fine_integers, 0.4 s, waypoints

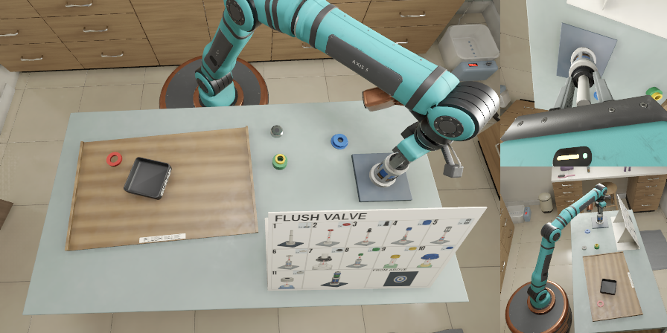R 869 97 1021, -1 0 -100, -14 -99 0, 36. Base. Camera 868 -363 1688, -31 20 -93, 61 80 -3
86869,9675,102141,31337,-2178,-128,3585,0,0,0

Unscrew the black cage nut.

86904,9663,102194,30685,-6740,-142,5385,9,-9,0
